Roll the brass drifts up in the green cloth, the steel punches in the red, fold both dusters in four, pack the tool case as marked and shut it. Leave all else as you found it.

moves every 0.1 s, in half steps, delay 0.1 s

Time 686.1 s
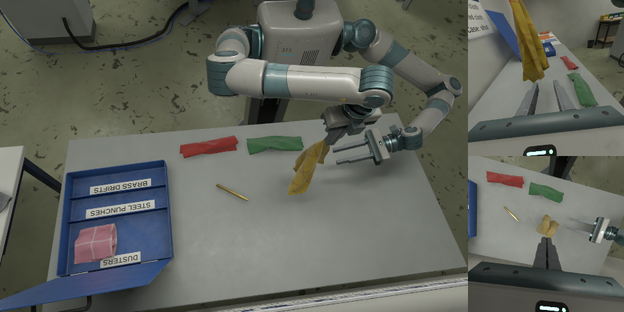C563 R577685351499600508596499528002e501641375 L605746371407535488488501599040e723729443

R501498489497450501500e519492504 L485496503501500507500
R499500490497458501500e518490505 L487496502499500506500
R498500492500466500500e515490506 L489496503
R497498496500478500500 L492496502
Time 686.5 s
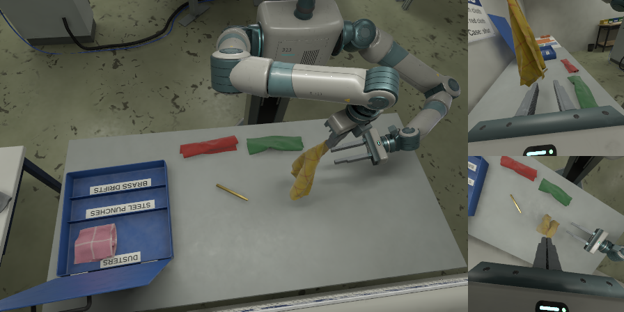C563 R577685349496600506587500550002e503639376 L603746371406531488487500599040e722730443

hold
hold
hold
hold
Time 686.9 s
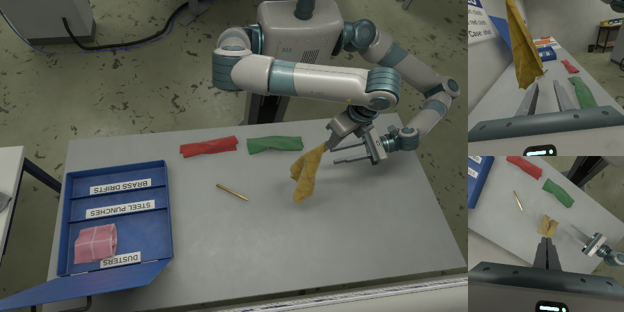C563 R577685349496600506584500554002e504638377 L603745371406531488487500599040e722731443

hold
hold
hold
hold
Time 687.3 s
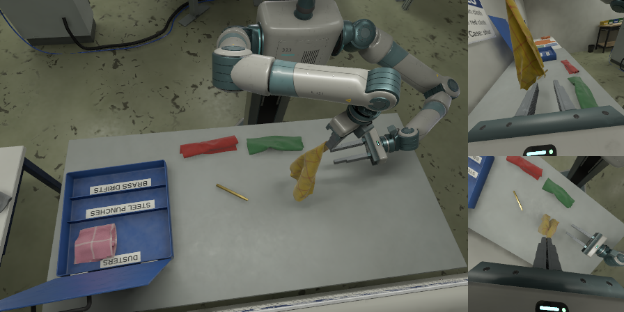C563 R578685349496600506584500554002e504638377 L603745371406531488487500599040e722731443

hold
hold
hold
hold
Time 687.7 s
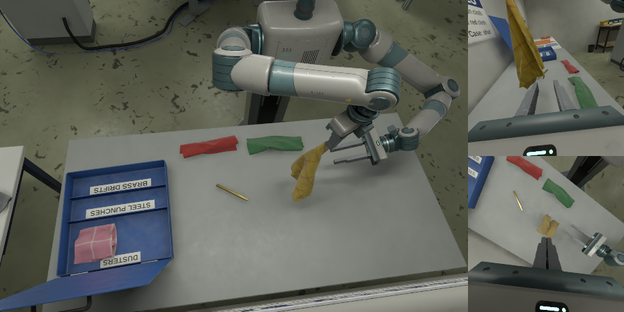C563 R577685349496600506584500554002e504638377 L603745371406531488487500599040e722731443

hold
hold
hold
hold
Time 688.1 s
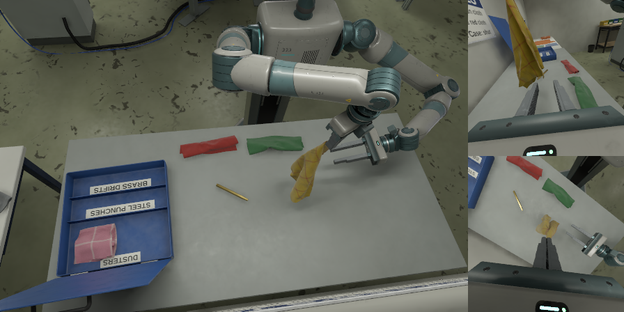C563 R577685349496600506584500554002e504638377 L603745371406531488487500599040e722731443

hold
hold
hold
hold
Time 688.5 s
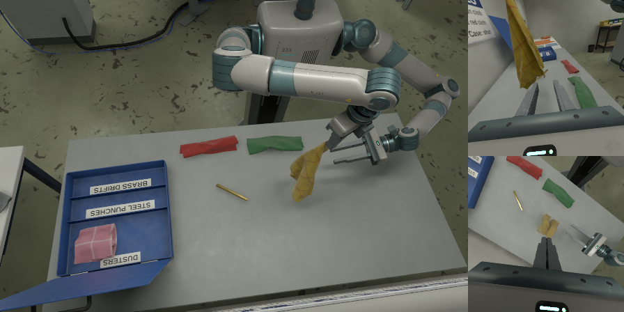C563 R577685349496600506584500554002e504638377 L603745371406531488487500599040e722731443

hold
hold
hold
hold
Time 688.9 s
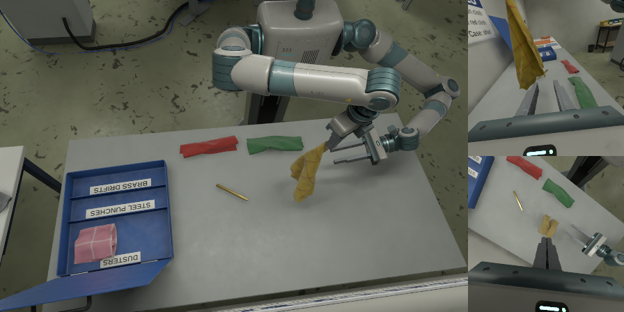C563 R577685349496600506584500554002e504638377 L603745371406531488487500599040e722731443

hold
hold
hold
hold
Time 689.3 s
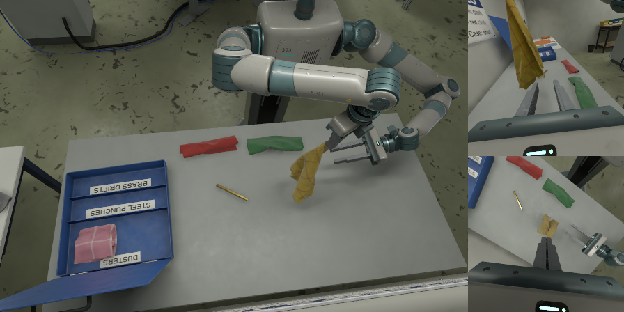C563 R577685349496600506584500554002e504638377 L603745371406531488487500599040e722731443

hold
hold
hold
hold
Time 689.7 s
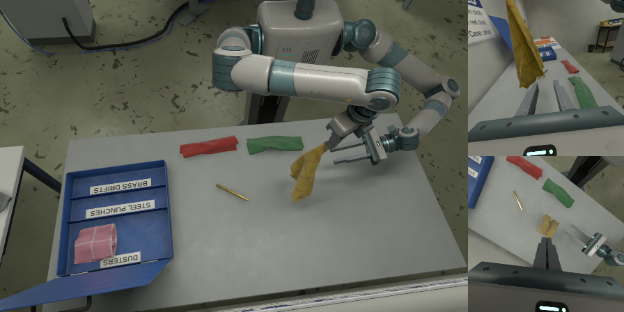C563 R577685349496600506584500554002e504638377 L603745371406531488487500599040e722731443

hold
L496498503500500500497
L487500499
L474500497500500500496
L457502492
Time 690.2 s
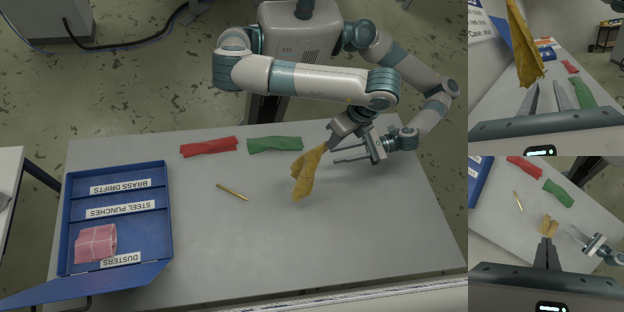C563 R578685349496600506584500554002e504638377 L602745371406531488487500599033e722731442

L444502489500500500497
L438504488
L441504490
L447504493
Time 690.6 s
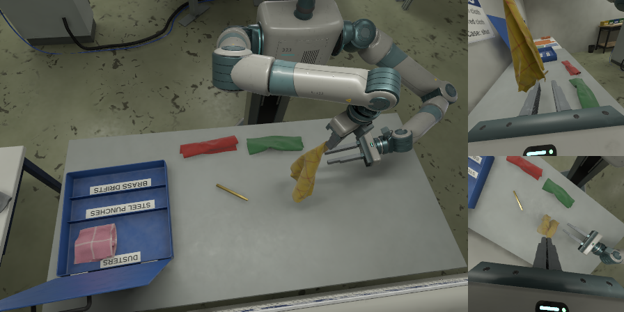C563 R577685349496600506584500554002e504638377 L595746369406531488488500599030e718733435

R498498503 L455504495
L459504495
L461504496
L461504496e480506470
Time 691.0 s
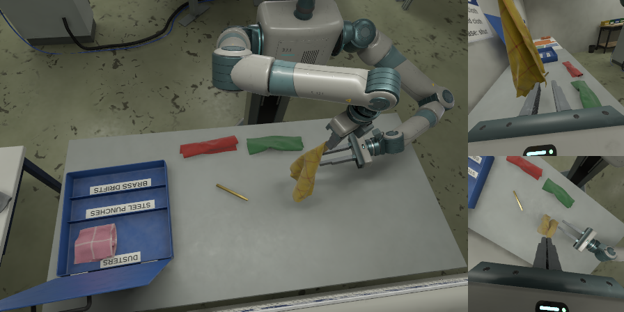C563 R578685349496600506584500554002e504638377 L588747368406531488488500599030e715735431

L463504497e482502471
L469502499e484500475
L475502500
L484500500
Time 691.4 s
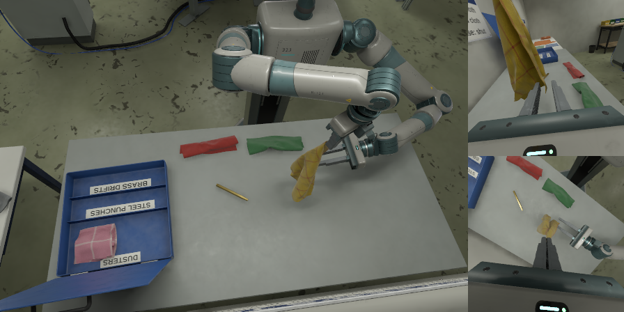C563 R578685349496600506584500554002e504638377 L583748367406531488487500599030e713735427

hold
hold
L496498503500500500485
hold
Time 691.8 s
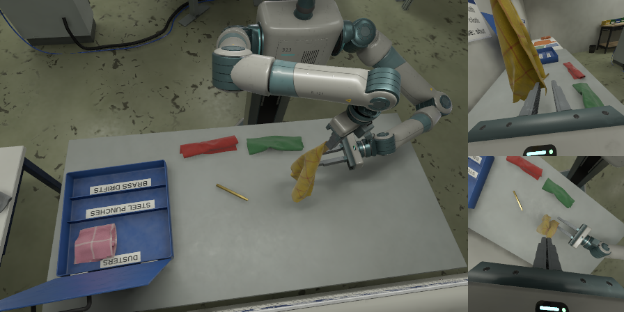C563 R578685349496600506584500554002e504638377 L581748367406531488487500599030e712735426

hold
hold
L496498503500500500485
hold
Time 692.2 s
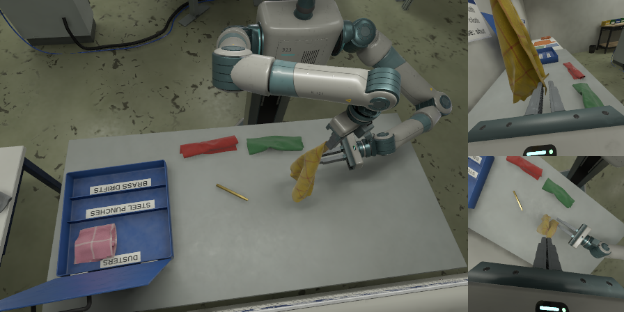C563 R578685349496600506584500554002e504638377 L581748367406531488487500599003e712735426

hold
hold
hold
hold
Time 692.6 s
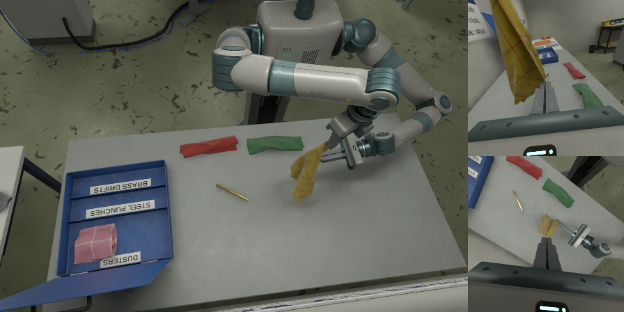C563 R578685349496600506584500554002e504638377 L581748367406531488487500599002e712735426

hold
R492504502500504500500 L513494501500500491500
R487512502500508500500 L531490501503500483500
R479524500500512500500 L555480501502500471500
R475532500500516500500 L571474501505500462500
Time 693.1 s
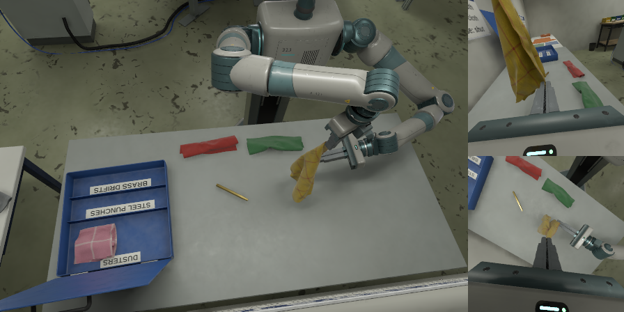C563 R577687349496600506586500551002e502639376 L585747367408537488488500599002e714731426

R470538500500520500500 L580466496505500455500
R470542500498520499500 L579462494507500451500
R470544500498518499500e464518494 L574458491507500451500e505400471
R470546500498516499500e464518494 L564454488508500449500
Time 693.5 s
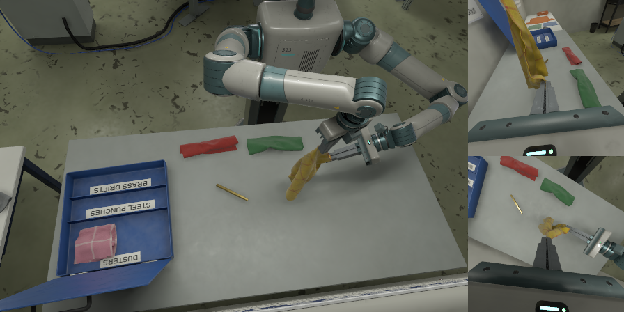C563 R573693348497600506591500542002e497642375 L597742366419557490488500599002e717717425

R470548500498514499500e466518495 L557448484506500448500
R470548500498512499500 L552444481506500448500
R470550500498512499500 L550440480506500448500
R472548501497512498500 L548440479506500448500
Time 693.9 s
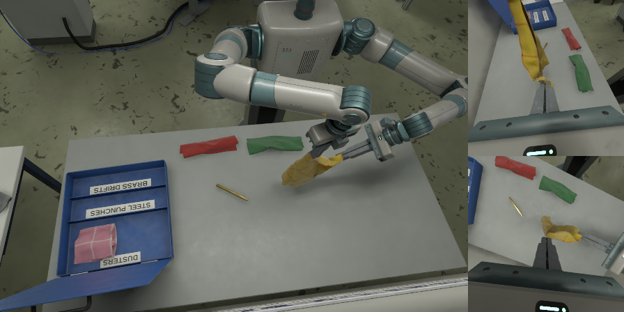C563 R569701348498600506593500536002e491644375 L606734363436577492488500599002e715702418

R472548501497512498500 L548438479506500448500
R472548501497510498500 L547438481506500448500
R473544499497508498500e471520495 L544440479506500448500
R477540501497508498500 L538444478506498448500
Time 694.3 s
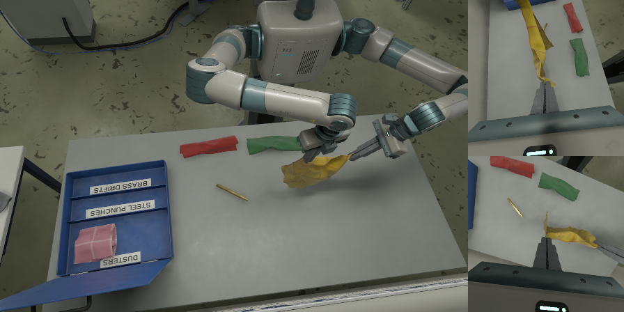C563 R565708348499600504595500531002e486648374 L613725360459591495488500599002e708688410

R479536500 L530446475506498448500
R481532501494502499500 L523448476505498450500
R484526500 L516456479506500457500
R487520502 L513464484503500465500
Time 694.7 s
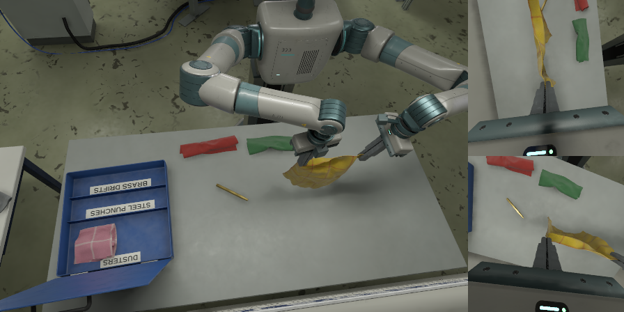C563 R562714347499600501596500529002e482649374 L617718355483599498488500599002e697676401

hold
R498506503498500499500 L506486497501500487500
hold
hold
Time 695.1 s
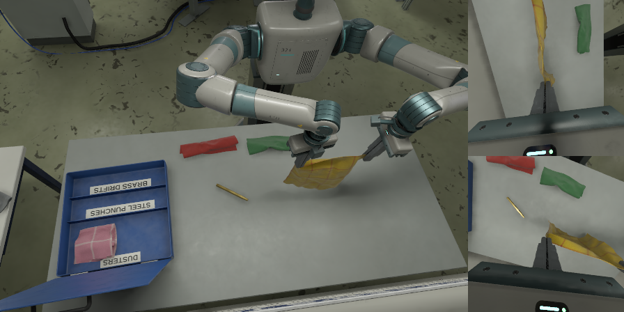C563 R561715347500600500596500529002e481650374 L619715354493600499488500599002e692671399

R499498502 L499498502500500500500
hold
hold
hold
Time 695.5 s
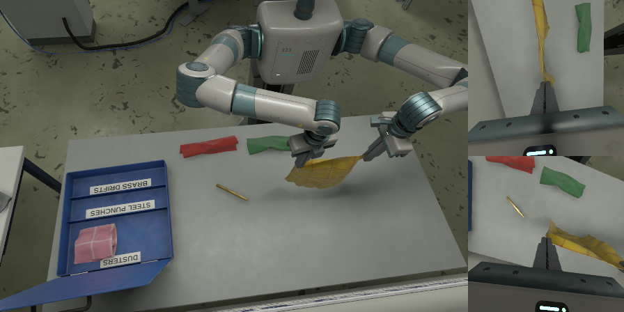C563 R561715347500600500596500529002e480650374 L619715354493600499488500599002e692671399

hold
hold
hold
hold
